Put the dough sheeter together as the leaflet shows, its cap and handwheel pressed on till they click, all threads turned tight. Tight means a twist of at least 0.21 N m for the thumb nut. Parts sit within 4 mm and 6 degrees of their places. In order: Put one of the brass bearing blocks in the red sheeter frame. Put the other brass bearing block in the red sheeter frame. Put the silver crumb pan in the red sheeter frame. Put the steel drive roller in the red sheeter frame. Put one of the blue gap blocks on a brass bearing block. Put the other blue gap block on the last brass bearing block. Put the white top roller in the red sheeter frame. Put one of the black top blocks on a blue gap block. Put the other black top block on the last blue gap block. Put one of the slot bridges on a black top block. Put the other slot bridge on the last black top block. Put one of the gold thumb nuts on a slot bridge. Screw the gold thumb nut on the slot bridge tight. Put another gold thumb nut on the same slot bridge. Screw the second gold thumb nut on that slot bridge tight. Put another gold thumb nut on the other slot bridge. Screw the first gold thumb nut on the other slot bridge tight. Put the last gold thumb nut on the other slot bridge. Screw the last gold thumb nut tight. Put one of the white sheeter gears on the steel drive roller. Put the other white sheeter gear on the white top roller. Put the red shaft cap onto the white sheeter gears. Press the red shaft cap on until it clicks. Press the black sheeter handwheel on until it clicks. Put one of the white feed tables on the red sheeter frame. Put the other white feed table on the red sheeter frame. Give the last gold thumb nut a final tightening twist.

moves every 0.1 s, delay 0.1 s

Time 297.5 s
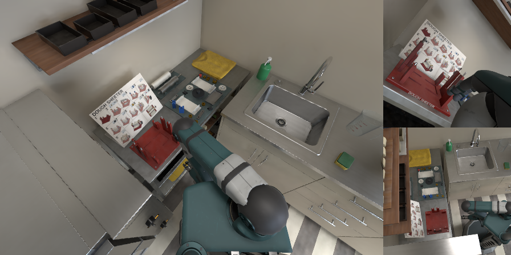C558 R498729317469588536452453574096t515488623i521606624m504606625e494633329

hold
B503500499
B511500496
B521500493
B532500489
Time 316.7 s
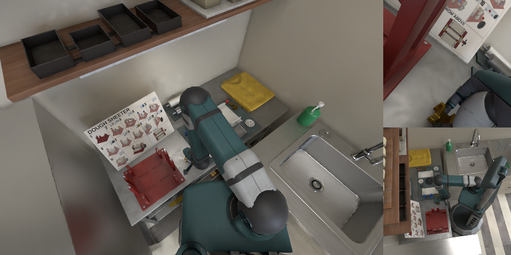C558 R494740342500600501450500587009t516532625i515566625m506545565e502601336

R498502497510477488500
R499503497512478488500
R500503496513478489500
R500504496514479490500
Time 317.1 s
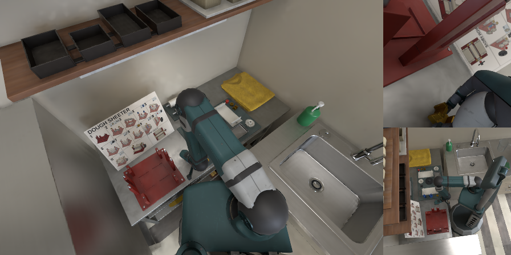C558 R494740342515597519424499565008t516533624i515567626m506545565e499602334

R500504496516480490500
R500504496517480491500
R500505496519482492500
R501505496520484493500
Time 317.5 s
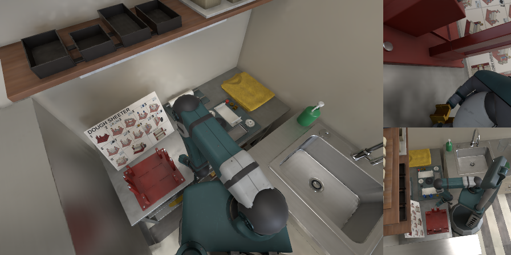C558 R494740342519587546408500539008t515532624i515567625m506545565e496608333

R501505496521485494500t502505499i501493498
R501505496522487495500
R501505496523488496500
R501506497524490496500
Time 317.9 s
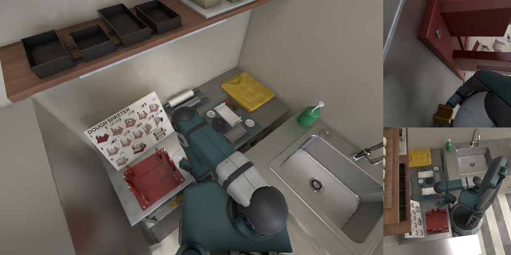C558 R494740341513567573402499518009t514532624i515566625m506545565e494623332

R502505497523492497500
R501503498515495499500
R501502499
hold
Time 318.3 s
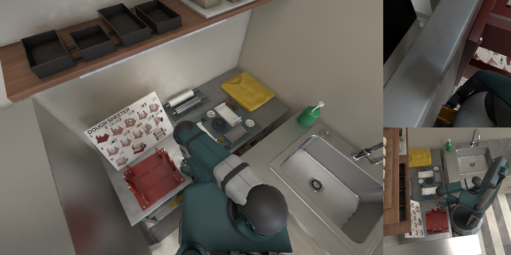C558 R494741341505541591400500506009t515532625i515566625m506545565e495638328

hold
Rt502505499i501495499
Rt500502500i500498500
Rt500499500i500501500
Rt500497500i500503500
Rt500495500i500505500
R500500500
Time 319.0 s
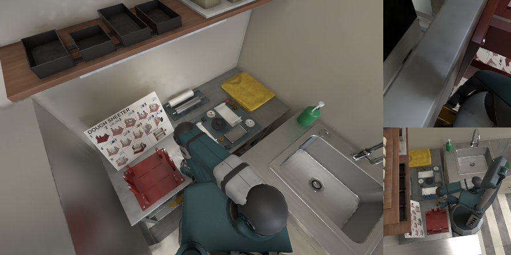C558 R494741341505541591400500506012t514530625i515568625m506545565e495639328

hold
Rt501498500i500502500
Ri500501500
hold
R500499500
R500494500500500500500
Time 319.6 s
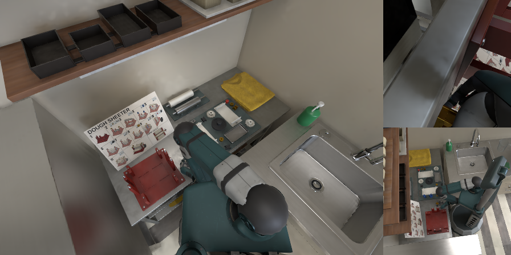C558 R494741341505541591400500506018t514526625i515572625m506545565e495639328

R501486500i500498500
R501476500t500497500i500497500m500499504
R500470501i500498500m500500506
R500479500t500498500m500500506
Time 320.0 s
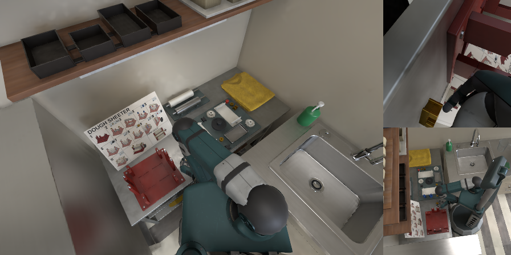C558 R494733341505541591400500506018t515524625i515570625m506544567e494633329

Rm500500505
hold
R500500501
Rm500500501
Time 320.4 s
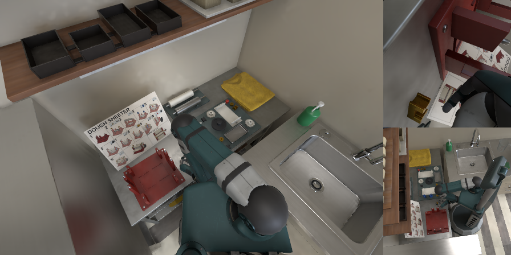C558 R494730341505541591400500506019t514523625i515570625m507544573e493629330

Rt501497500i501506501m499500505
Rt500486501i500517502m499505523
Rt500474500i503526501m498527544
Rt500471499i506525499m498551544
Rt501478497i508518497m499553525
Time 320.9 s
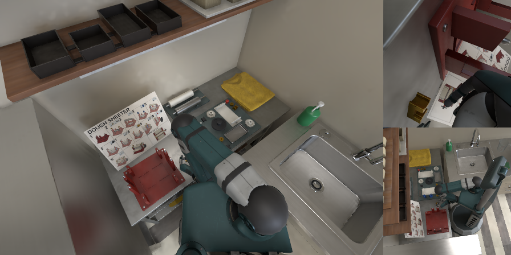C558 R494730341505541591400500506045t515509626i516588628m505550600e493629330

Rm503536507
Rt500496499m503517500
hold
hold
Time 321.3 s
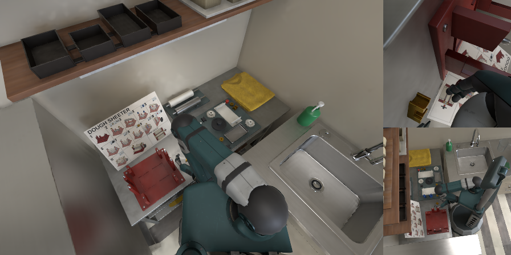C558 R494730341505541591400500506096t515488623i523605624m506604626e493629330

R500483499i500497501
R500468498499500501500t500504501i500495501m500498500
R500474497498500501500i500493501m500495500
R500488496497500501500t500508501i500489500m500490500
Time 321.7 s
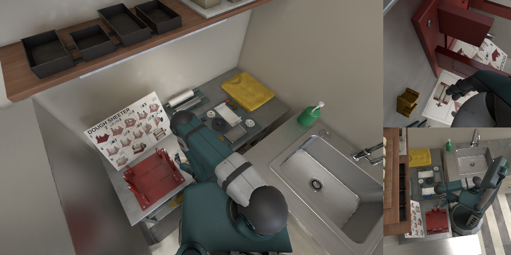C558 R494723340505541591400499506096t515489623i524603625m507606626e493622330

R500496495497500500500t500507501i500495500m500489500
R499498495497500500500t500511500i500492500m500489500
R499499495496500501500t500511500i500495500m500490500
R499500495496500501500t500510500i500490500m500491500
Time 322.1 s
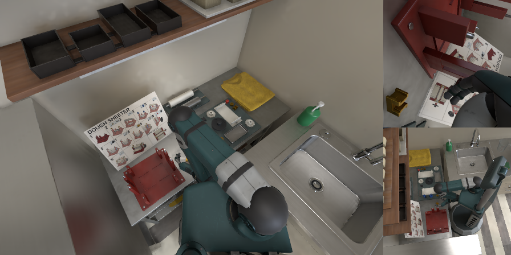C558 R494720338504546589400499505079t515499625i523593626m507593625e492617330

R500500494496500500500t500506500i500496500m500498500
R500499493495500500500m500498500
R499499493495500501500t500502500i500496500m500495500
R499503493495500501500t500510500i500489500m500488500
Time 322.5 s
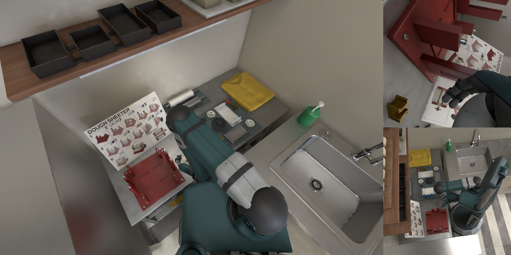C558 R494720335504551586400499506062t515509625i523585626m507586626e490615329

R499516493495500500500t500511500i500489500m500488500
R500527494496500500500t500510500i500495500m500494500
R500521497t500503500i500495500m500495500
Rt500503500m500497500
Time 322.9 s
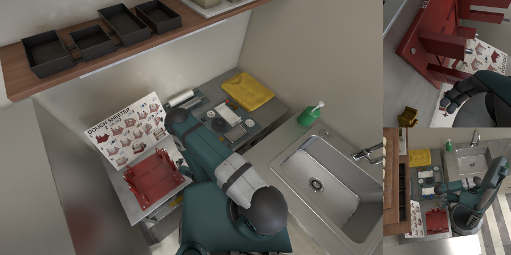C558 R493726333504557582400498506041t515519625i523575626m507574626e489619328

Rt500502499i500498499m500498499
Rt500507499i500496499m500496499
R500501501t500501500i501500500m499500500
R500510507499502500500m500501500
